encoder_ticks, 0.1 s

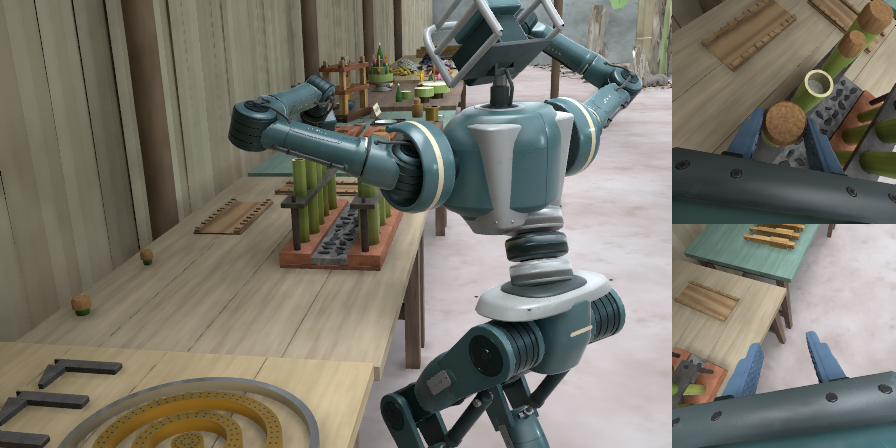R joints 135 74 -96 104 -102 89 -143, 480 -428 1139, 71 -20 -68, -21 -98 6, 50. L joints 120 54 -101 115 -100 67 52, 518 185 1007, 64 -16 -75, -24 -97 0, 46. Torso joints 262. Base. Camera -1023 1050 1350, 81 -50 -30, -53 -84 -5
3587,2885,955,3232,893,3066,422,50,3409,2665,897,3361,909,2808,2639,46,262,0,0,2048

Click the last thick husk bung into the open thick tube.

3588,2880,955,3226,894,3067,421,50,3401,2654,893,3346,931,2818,2627,36,261,0,0,2048
